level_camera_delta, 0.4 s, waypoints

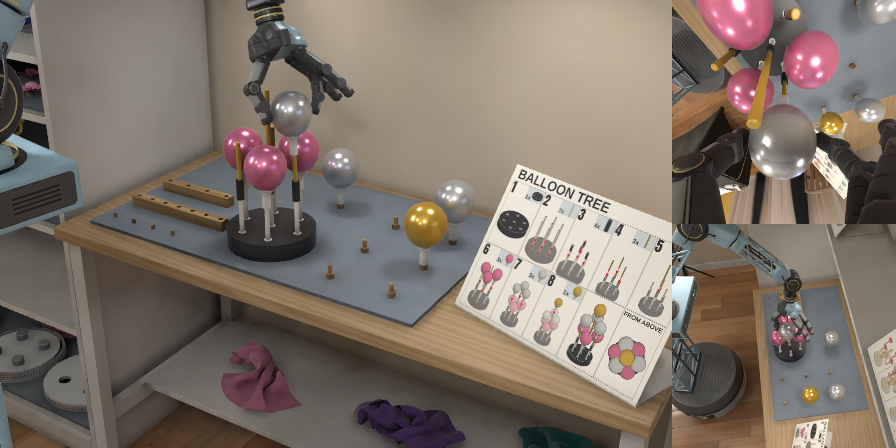R -91 575 1760, 23 91 -33, 89 -6 46, 84, tips 0 -56 176, 30 120 161, 0 51 178, -30 120 161. Camera 910, 0 43 90, 100 0 0

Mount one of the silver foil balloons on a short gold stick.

R508502510495500504497t500501500i500501500m500499500r500501500
